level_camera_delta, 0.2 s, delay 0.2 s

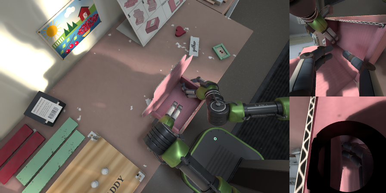R 172 799 327, -53 65 55, -69 5 -72, 9, tips 0 -7 144, 12 22 145, -12 17 145. L 92 724 183, 43 56 71, -40 82 -41, 24, tips 0 21 145, 12 -20 146, -12 -20 147. Base. Camera 826, -3 95 32, 100 3 0

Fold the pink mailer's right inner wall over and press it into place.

R500505502504500502491t500514493i500494498m500492497 L508484508501500497504t500504501i500500500m500500500 B500500500
